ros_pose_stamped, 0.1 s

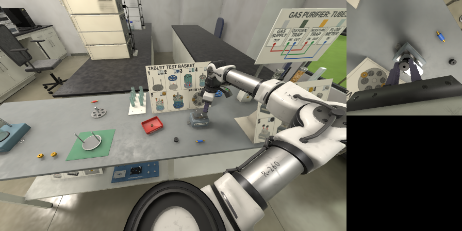R 742 -168 117, 0 0 -100, -91 41 0, 25. Base. Camera 250 3 558, 70 2 -72, 3 -100 0
pose: {position: {x: 0.7419, y: -0.1684, z: 0.1169}, orientation: {x: 0.543, y: -0.840, z: -0.001, w: 0.001}}
gripper: {position: 0.0247}
base: {forward: 0.0000, left: 0.0000, turn_left: 0.000}

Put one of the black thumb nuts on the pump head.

pose: {position: {x: 0.7429, y: -0.1682, z: 0.1169}, orientation: {x: 0.541, y: -0.841, z: -0.001, w: 0.001}}
gripper: {position: 0.0347}
base: {forward: 0.0001, left: -0.0001, turn_left: 0.000}
